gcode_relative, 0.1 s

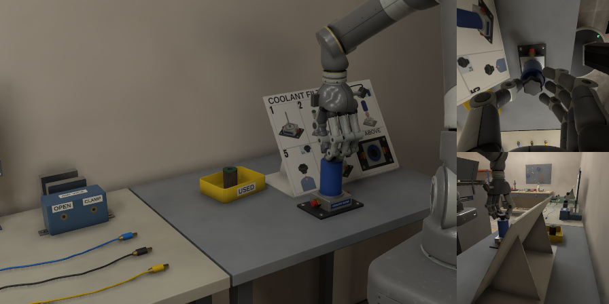R 512 -196 165, 0 -1 -100, -95 30 -1, 44, tips 0 -32 176, 30 26 177, 0 35 179, -30 25 177. Camera -318 885 607, 72 -62 -31, -66 -75 -3

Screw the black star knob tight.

G91 G1 X-0.3 Y0.4 Z-0.2 A0.0 B0.0 C8.0 S53.6
M100 (index) 0.0 1.4 0.2
